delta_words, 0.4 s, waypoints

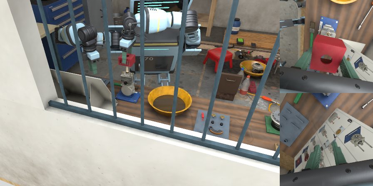R -255 620 1038, 0 100 2, 57 2 -82, 30. L -76 581 1100, -10 99 4, -35 0 -94, 63. Base. Camera 846, -1 60 80, 100 1 0

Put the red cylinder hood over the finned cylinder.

R right 0 L left 1 down 6 tipaway 0 close 10 B500500500
